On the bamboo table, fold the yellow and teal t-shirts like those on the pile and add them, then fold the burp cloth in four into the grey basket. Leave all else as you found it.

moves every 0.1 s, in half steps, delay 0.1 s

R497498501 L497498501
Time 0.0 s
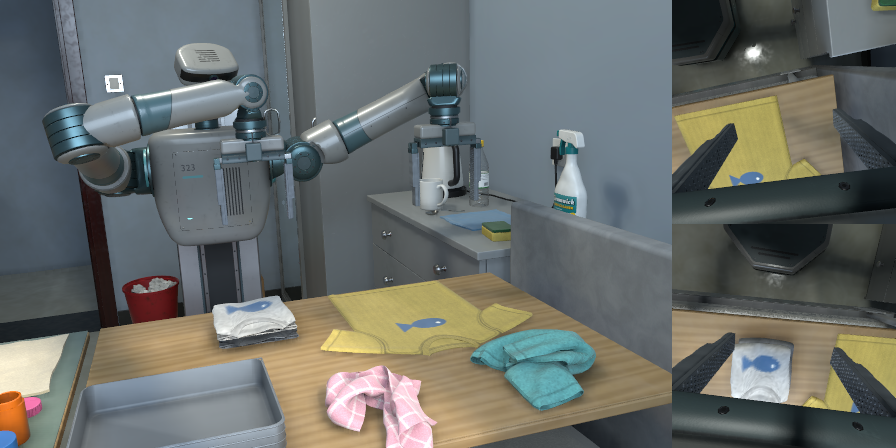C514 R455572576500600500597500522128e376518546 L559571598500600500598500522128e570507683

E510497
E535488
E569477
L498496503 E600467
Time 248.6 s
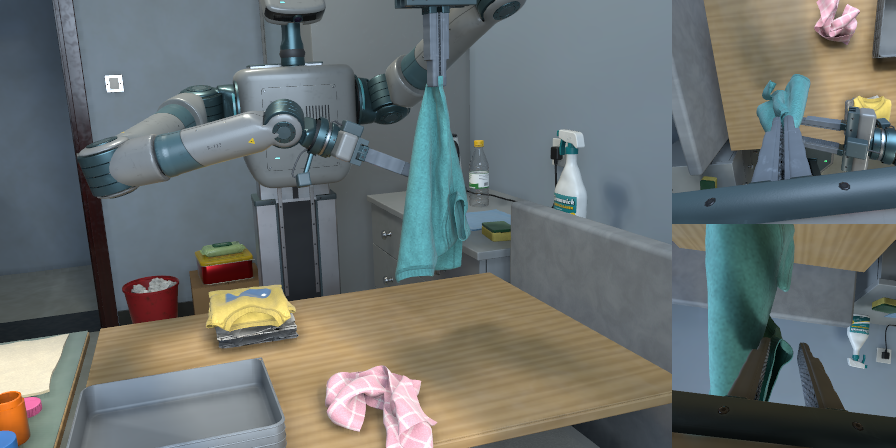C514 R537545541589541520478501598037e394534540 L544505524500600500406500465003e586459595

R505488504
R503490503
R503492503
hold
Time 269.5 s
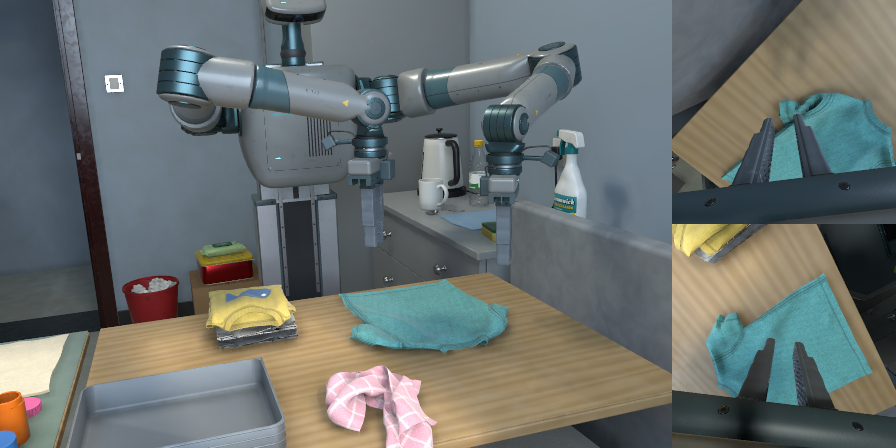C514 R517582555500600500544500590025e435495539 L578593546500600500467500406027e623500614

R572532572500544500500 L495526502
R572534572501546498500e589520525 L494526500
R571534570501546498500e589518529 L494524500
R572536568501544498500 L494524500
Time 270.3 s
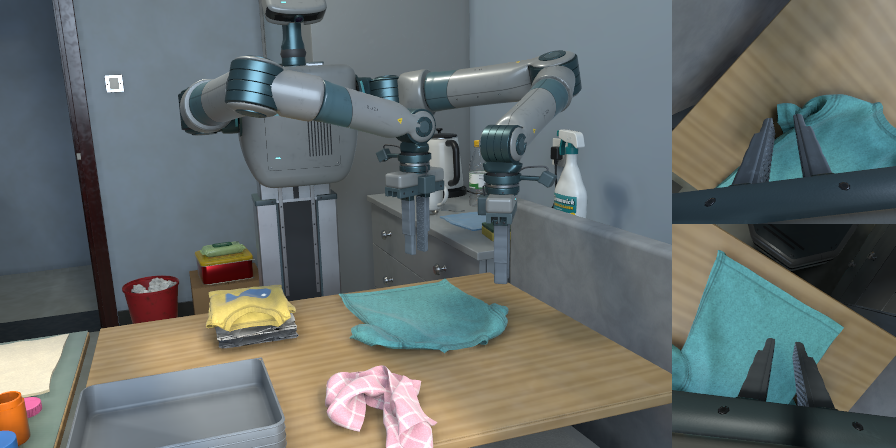C514 R540594576500600500581500558025e464502548 L577602545500600500467500406027e622505612

R568568543501540498500 L497538501
R565580538501536498500 L497542501
R553578529501530498500 L497540501
R541564523499522497500 L497534501
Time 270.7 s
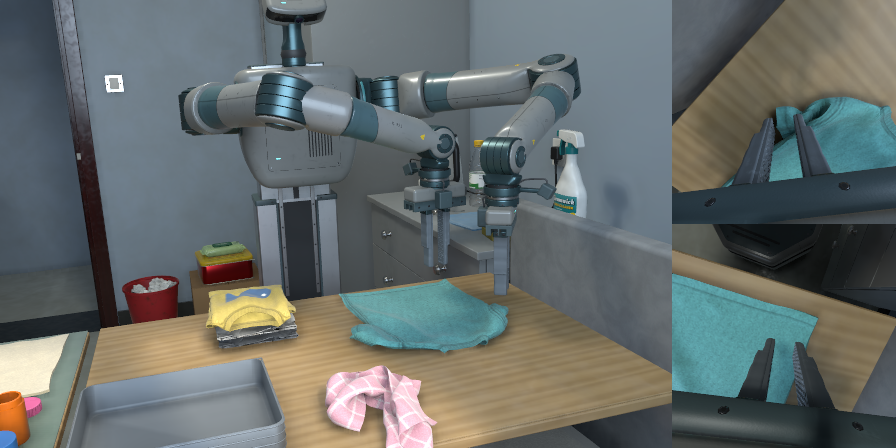C514 R551605583499600500592500538025e476510555 L577608545500600500467500406027e621507610

R523540512
R510520508499506497500
hold
hold
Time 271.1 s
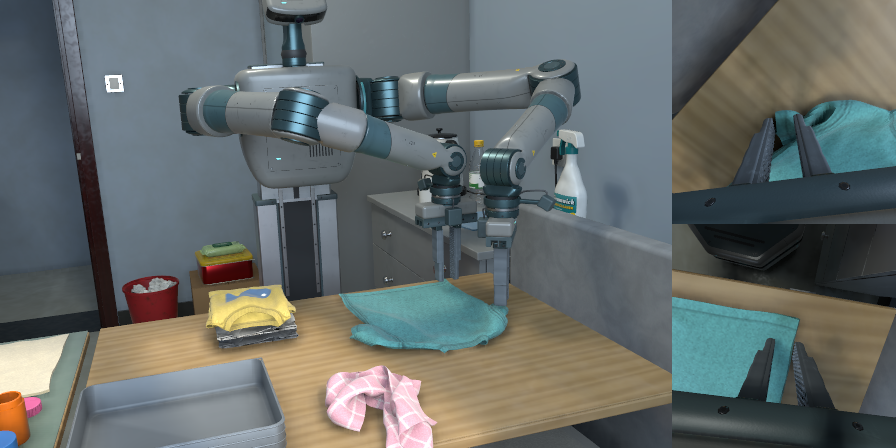C514 R557613586500600500596500529025e482516558 L577612545500600500467499406027e621510610

hold
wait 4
R498496499
hold
hold
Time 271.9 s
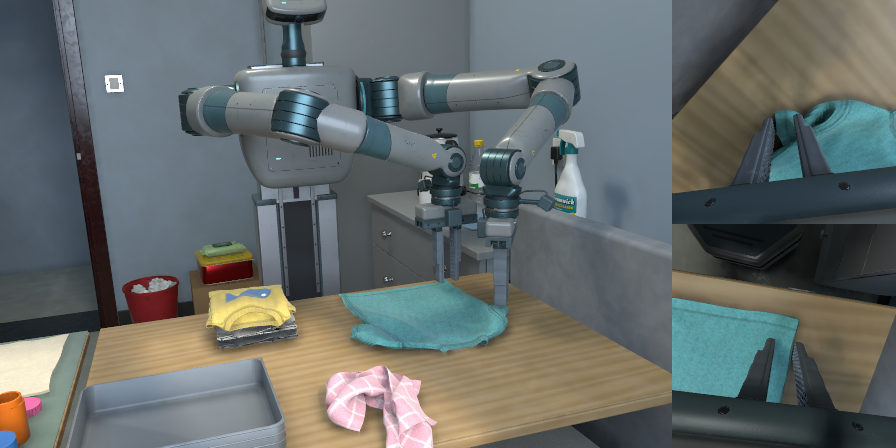C514 R557613586500600500596500529025e482517558 L577612545500600499467499406027e621510610

hold
R498514506e505522504 L499516504
R499528508e504544506 L500532506
R499530508e501546503 L500534506
hold
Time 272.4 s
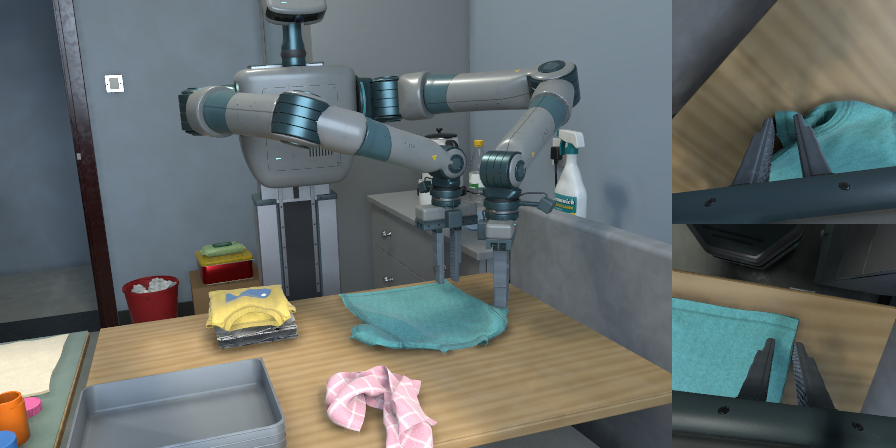C514 R557615586500600500596500529025e482519559 L577614546500600499467499406027e621510609

hold
hold
hold
hold
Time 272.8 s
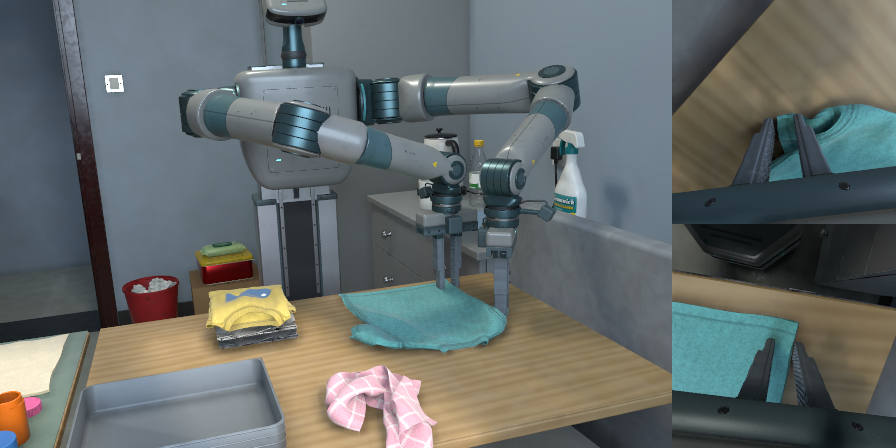C514 R557618586500600500596500529025e481522559 L577617546500600499467499406027e621512609

hold
hold
L498498499
hold
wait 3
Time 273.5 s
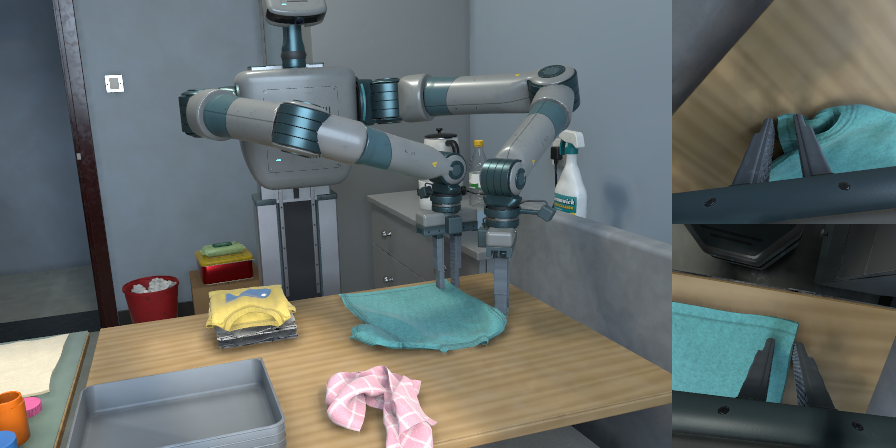C514 R557618586500600500596500529025e481522559 L577617546500600499467499406027e621513609

R497500501 L497500501
L497502501
R497502501 L497504501
R499502502 L499504502
R499504502 L499506502
hold
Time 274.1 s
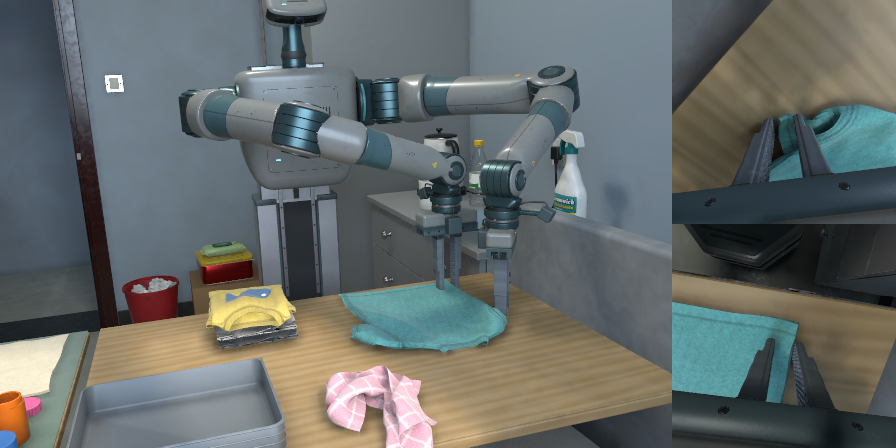C514 R557618586500600500596500529025e481523559 L577618546500600499467499406026e621513609

R497502501
hold
R497502501
R497502501500500500496 L499502502501500498495
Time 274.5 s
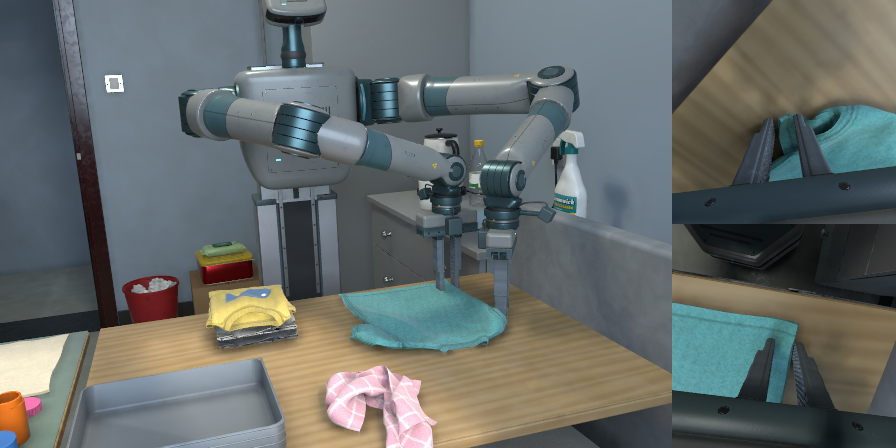C514 R557618587500600500596500529025e482523559 L577618546500600499467499406026e621513609

L497502501
R496502501500500500494 L497504501503500499494
R496502501
R494502500500500500494 L497504501502500501497
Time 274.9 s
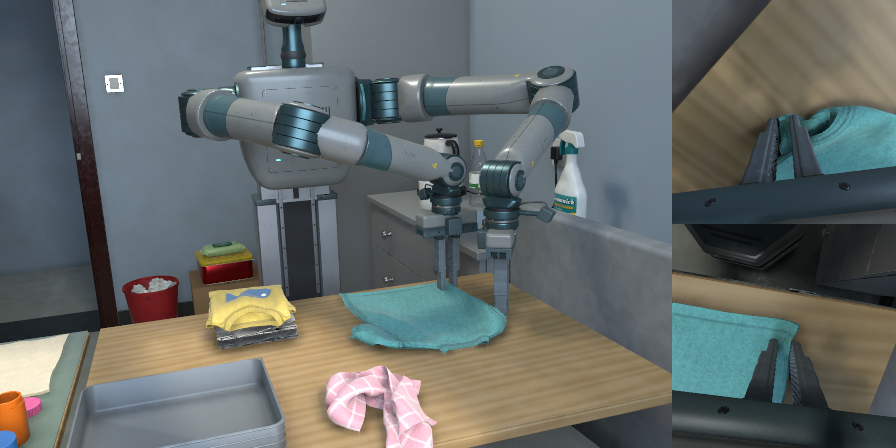C514 R557618587500600500596500529017e482523559 L577618545500600499467499406016e621513609

R494502500 L498502499
R492502499500500500497 L498504499500500500496
R492502499
R492502499500500500497 L497504501501500498497
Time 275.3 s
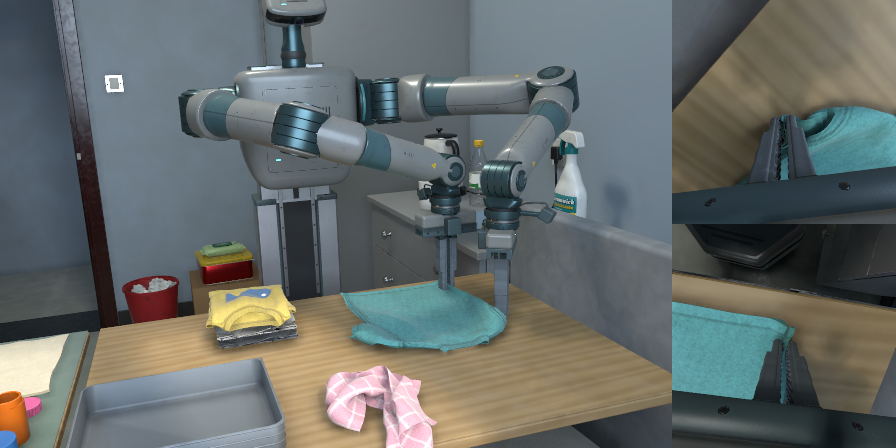C514 R557618586500600500596500529006e481523559 L577618545499600499466499406008e620513609

R492502499 L498502499
R492502499
R492502499 L498504499
R492502499
